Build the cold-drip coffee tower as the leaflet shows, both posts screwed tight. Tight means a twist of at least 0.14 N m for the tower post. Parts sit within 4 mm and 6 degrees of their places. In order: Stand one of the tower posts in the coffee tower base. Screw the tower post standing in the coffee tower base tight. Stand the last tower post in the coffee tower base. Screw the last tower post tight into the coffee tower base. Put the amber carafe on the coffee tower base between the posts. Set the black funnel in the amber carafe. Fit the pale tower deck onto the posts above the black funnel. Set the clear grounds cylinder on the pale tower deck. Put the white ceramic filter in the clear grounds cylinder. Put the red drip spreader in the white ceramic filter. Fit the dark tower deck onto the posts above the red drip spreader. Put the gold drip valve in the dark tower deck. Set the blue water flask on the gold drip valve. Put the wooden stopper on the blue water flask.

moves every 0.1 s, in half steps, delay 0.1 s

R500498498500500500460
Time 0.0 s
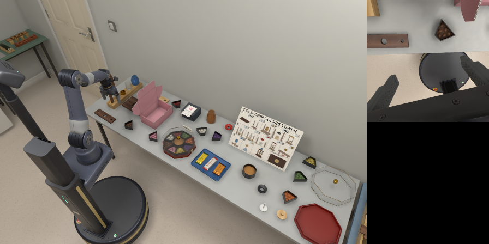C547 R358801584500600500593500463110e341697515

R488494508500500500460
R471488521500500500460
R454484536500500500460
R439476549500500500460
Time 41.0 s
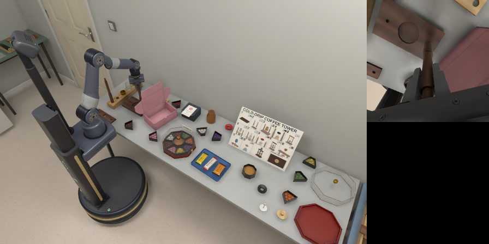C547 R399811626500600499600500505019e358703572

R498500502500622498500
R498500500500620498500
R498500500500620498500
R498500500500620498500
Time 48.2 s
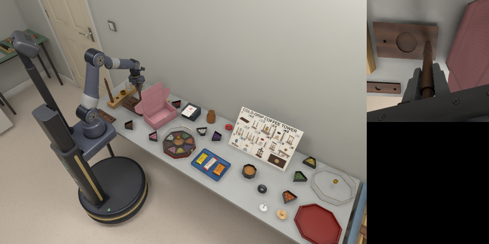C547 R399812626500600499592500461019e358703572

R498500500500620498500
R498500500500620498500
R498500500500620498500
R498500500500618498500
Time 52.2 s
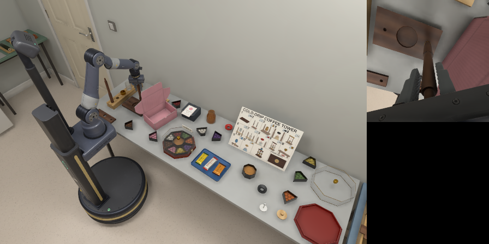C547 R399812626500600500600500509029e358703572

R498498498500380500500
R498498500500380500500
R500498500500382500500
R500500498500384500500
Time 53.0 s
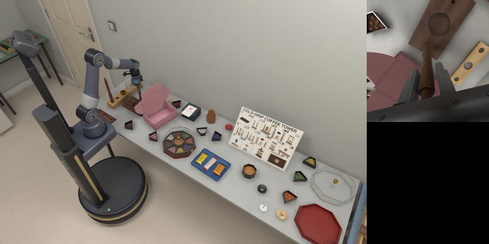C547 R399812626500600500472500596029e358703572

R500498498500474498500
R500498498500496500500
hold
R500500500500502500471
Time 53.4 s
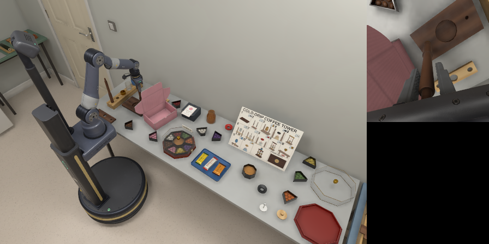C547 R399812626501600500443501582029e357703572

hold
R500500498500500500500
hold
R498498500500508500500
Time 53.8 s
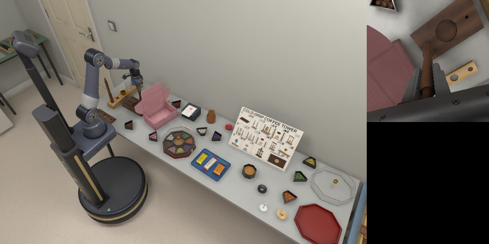C547 R400812626500600500444500583019e358703572

R498500500500548500500
R498500500500594500500
R498500500500614500500
R498500500500620500500
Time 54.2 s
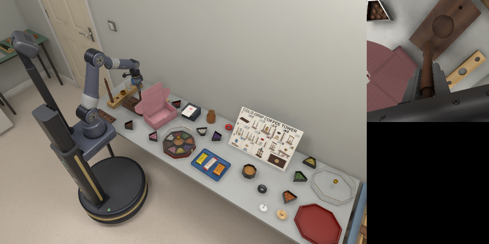C547 R399812626500600500475500597019e358703572

R498500500500620500500
R498500500502620500500
R498500500502620498500
R498500500502620498500
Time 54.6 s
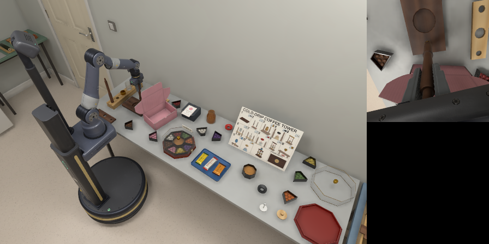C547 R399812626500600499559500581019e358703572

R498500500502620498500
R498500500502620498500
R498500500502620498500
R498500500502622498500
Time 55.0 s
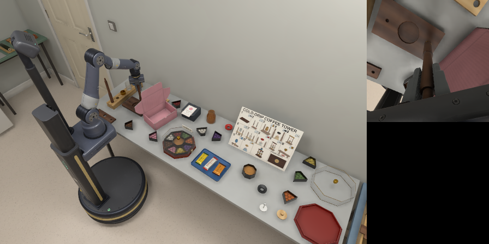C547 R399812626500600499600500506019e358703572

R498500500500620498500
R498500500500622498500
R498500500500620498500
R498500500500620498500
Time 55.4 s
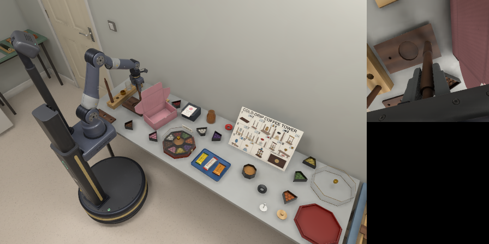C547 R399812626500600499568500427019e358703572

R498500500500620498500
R498500500500622498500
R498500500500620498500
R498500500500622498500
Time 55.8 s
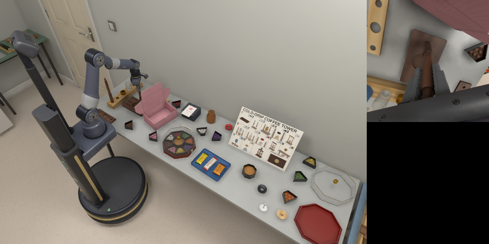C547 R399812626499600500486500401019e358703572

R498500500500622498500
R498500500500620498500
R498500500500620498500
R498500500500620498500
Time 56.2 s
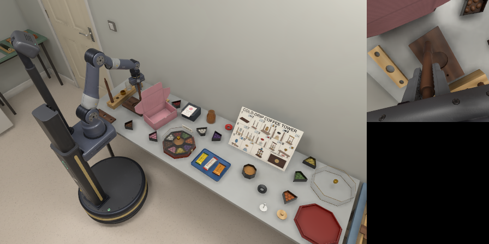C547 R399812626500600500414500449019e358703572

R498500500500618498500
R498500500500612498500
R498500500498570500500
R498500500498526500500
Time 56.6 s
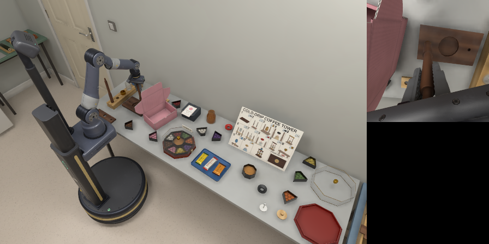C547 R399812626500600500405500532019e358703572

hold
hold
R498500500498502500510
hold
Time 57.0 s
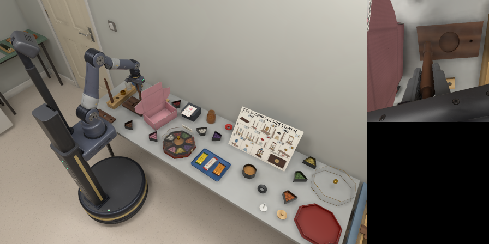C547 R399812626500600500409500542019e358703572

hold
hold
R500498498500492500500
R500498498500450500500
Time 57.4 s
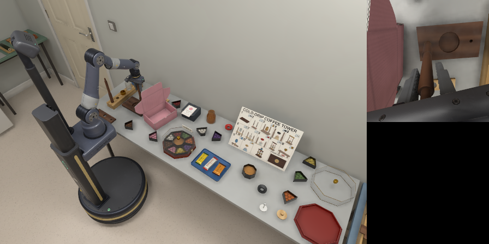C547 R399812626500600499410500543029e358703573

R500498498500406500500
R498500498500386500500
R498500498500380500500
R500498498500382500500
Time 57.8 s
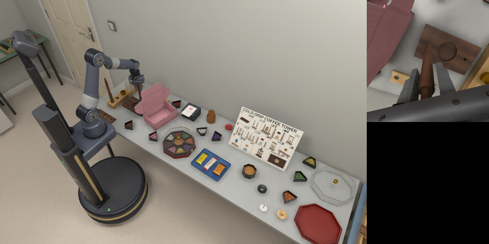C547 R399812626500600499401500486029e358703572

R500498498500384500500
R500498498500382500500
R500498500500382500500
R500500500498382500500
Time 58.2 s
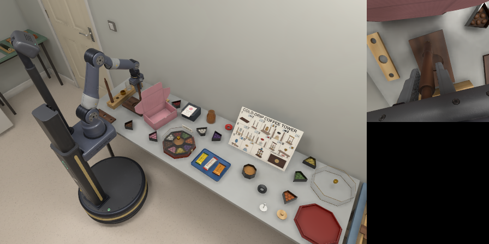C547 R399812626501600500448500415029e358703572

R500500498498382500500
R500498498500380500500
R500498498500382502500
R498500498498380500500
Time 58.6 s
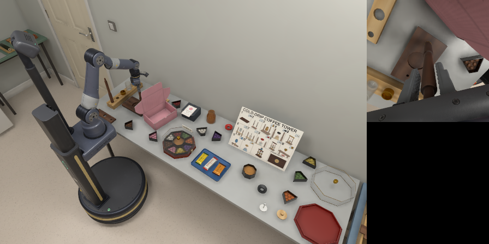C547 R399812626501600500532500405029e358703572

R500500498498380500500
R500498498500382500500
R500498498500380500500
R498500498500382500500
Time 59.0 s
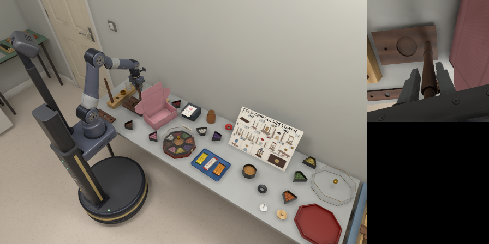C547 R399812626501600500594499466029e358703572

R498500500498380500500
R500498500498382500500
R500498498500384500500
R500500498500382500500
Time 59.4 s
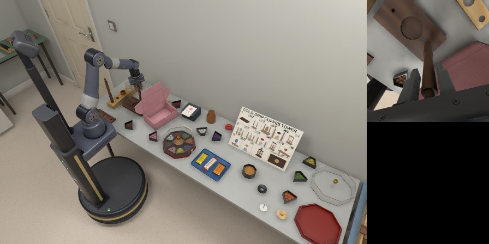C547 R399812627501600500586500551029e358703572

R500500498498382500500
R500498500498380500500
R500498498500382500500
R498498498500384500500
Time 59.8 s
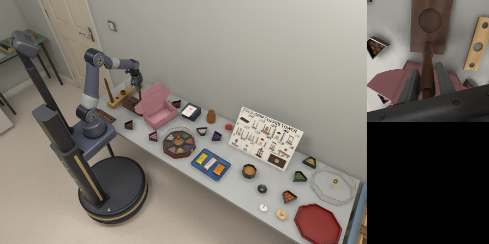C547 R399812626501600499514500599029e358703572

R498500498500390500500
R500500498500430500500
R500498498500474500500
hold
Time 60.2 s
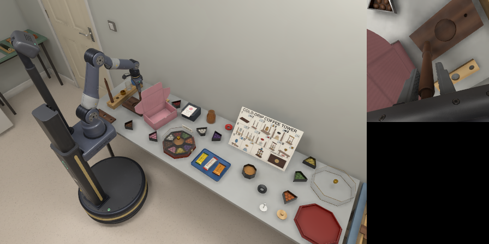C547 R399813626501600500445500584029e358703572

hold
R500500498500500500471
hold
hold
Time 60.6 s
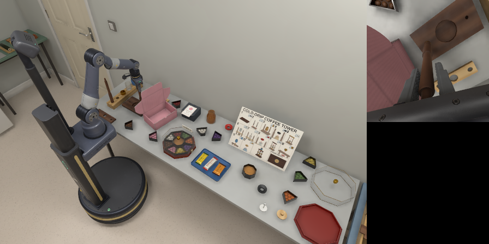C547 R399812626501600500443501582023e357703572

hold
R500498500500508500500
R500498500500550500500
R498498500500592500500
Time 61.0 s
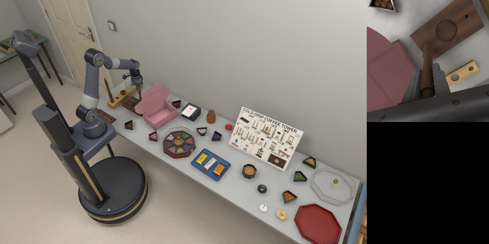C547 R399812626500600500449500586019e358703572

R498498500500612500500
R500498500500618500500
R500498500500618500500
R498498500502620500500
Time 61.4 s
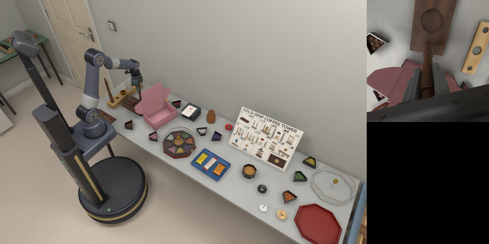C547 R399812626500600499528500596019e358703572

R498498500502618500500
R498498500502618500500
R498498500502618500500
R498498500502618498500
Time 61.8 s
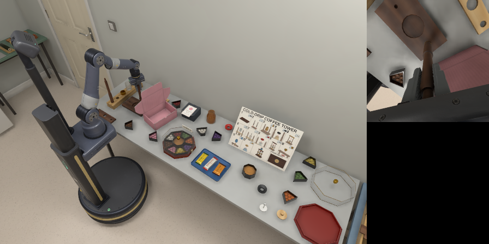C547 R399813626500600499592500539019e358703572

R498498500502616498500
R498498500502616498500
R498500500502618498500
R498500500502618498500
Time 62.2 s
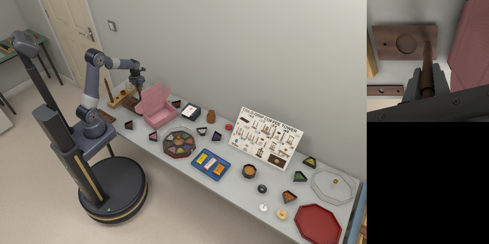C547 R400813626500600499589500455019e358703573

R498500500500620498500
R498500500500618498500
R496500499500618498500
R496500499500616498500
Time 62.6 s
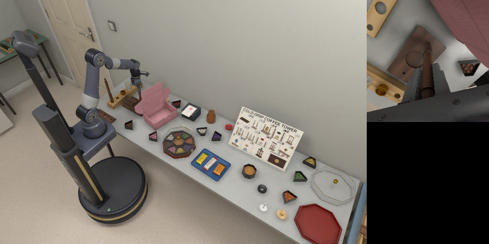C547 R400813626499600500521500402019e358703573

R498500500500616498500
R498502500500616498500
R498502500500618498500
R498504502500620498500
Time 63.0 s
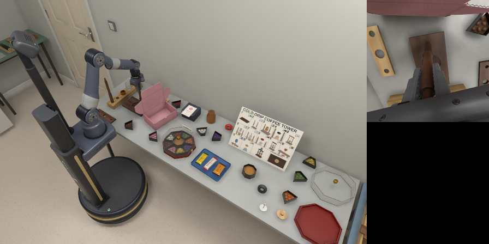C547 R400813626499600500439500421019e358703572

R498506502498618498500
R498506502498608498500
R498506502500570498500
hold
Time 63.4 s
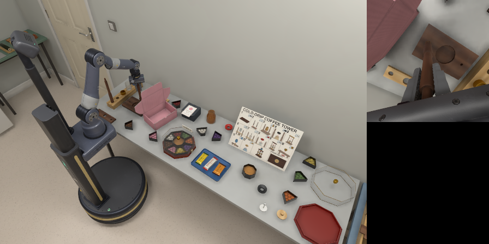C547 R399813626500600499401500488020e358703573

R498506498
hold
R498506498500502500519
hold
R498504498502502498500
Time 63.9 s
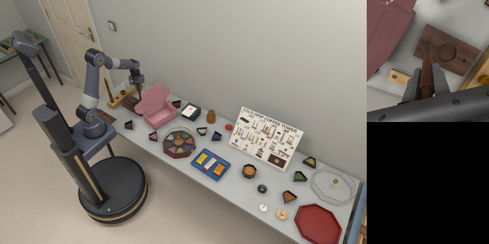C547 R399813627500600499400500493022e358704573

hold
R500494498
R500474498
R500448498
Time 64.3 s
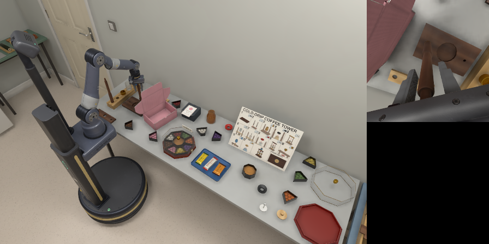C547 R399813627500600500400500494038e358703573

R498422498500498500500
R496410499500496500500
R485416501500486500500
R475434505498474500500
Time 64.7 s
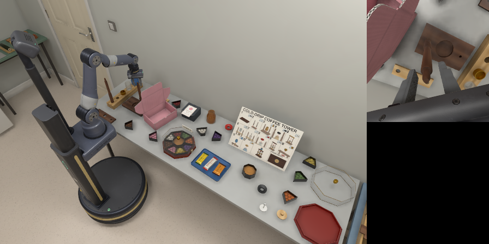C547 R399798627501600500400501492038e353700567

R461454511498460500500
R450472515500448502500
R440488515500438502500
R435496518500432500500
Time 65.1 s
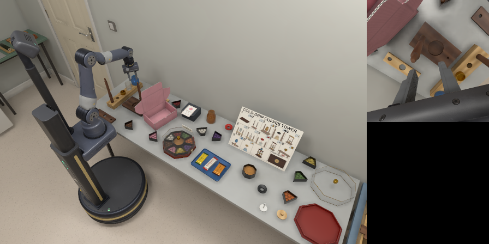C547 R391788629501600500406500465038e348697563

R435500520500430500500
R433500520500428500500
R433500520500428500500
R433498520500430502500
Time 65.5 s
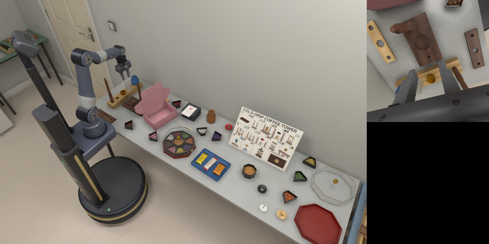C547 R377787633501600500437500423038e343696562

R433500518500430502500
R435500518500430500500
R433500518500430500500
R433498520500430502500
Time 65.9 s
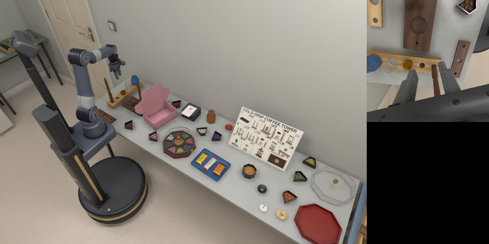C547 R362787638501600500485500401038e339696563

R433498520500428502500
R435498520500430500500
R435500518500430500500
R438500516500432502500
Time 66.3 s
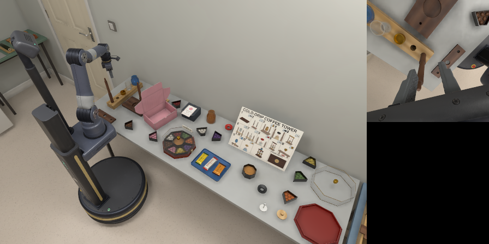C547 R347787642501600500538499408038e335696565

R444498516500440502500
R455498514500452500500
R468498508500464500500
R479498504500476500500
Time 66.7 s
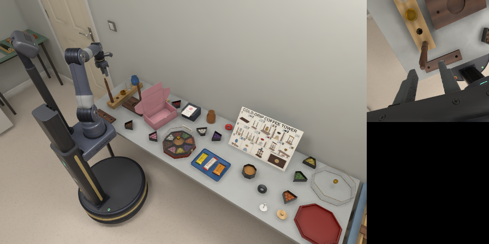C547 R335787646501600500575499433038e332697567

R489498502
hold
R502500498500500502500
hold
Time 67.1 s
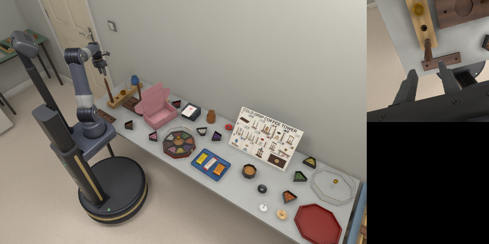C547 R332787647501600500581499442038e331697568

hold
R501526496502500500506
R501554494
R501572496500500500500
